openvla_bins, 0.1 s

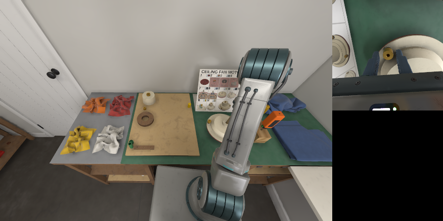R 442 35 787, 0 64 77, 7 77 -64, 34. Base. Camera 717, 0 -64 -77

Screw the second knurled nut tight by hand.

128 128 128 128 127 127 74 128 128 128
